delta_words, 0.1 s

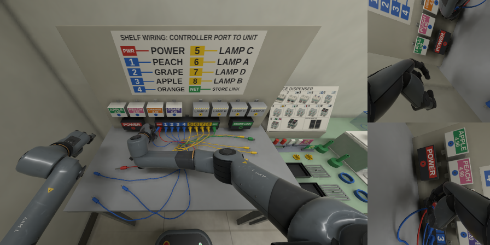R -168 548 464, 45 75 49, -56 -19 81, 0, tips 16 39 107, 24 47 108, 6 44 65, -13 41 58. L -449 458 316, -52 81 27, -23 18 -96, 16, tips 18 -24 108, 26 -69 109, 6 -44 75, -13 -41 67. Base. Camera 621, 0 70 72, 100 0 0

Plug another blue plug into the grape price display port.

R right 0t506519488i499483485m500501498r500501499 L right 0 open 1t500500500i500500500m500500500r500500500 B500500500
